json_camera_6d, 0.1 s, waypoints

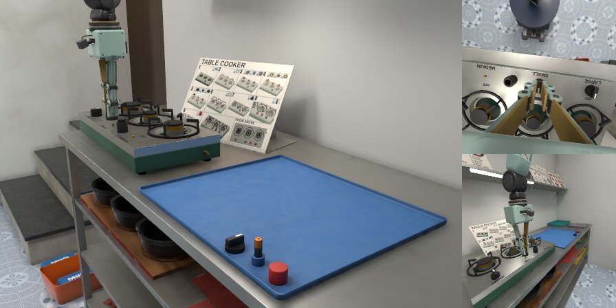R -375 -141 1384, 0 95 30, -55 -25 80, 12. Base. Camera 427, 0 -95 -30
{"arm": {"position": [-0.375, -0.141, 1.384], "rotation": [-0.835, 0.165, -0.524, -0.550, -0.249, 0.798], "gripper": 0.012}, "base": [0.000, 0.000, 0.000]}

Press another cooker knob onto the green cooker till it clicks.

{"arm": {"position": [-0.374, -0.132, 1.387], "rotation": [-0.837, 0.167, -0.520, -0.547, -0.259, 0.797], "gripper": 0.000}, "base": [-0.001, 0.000, 0.000]}
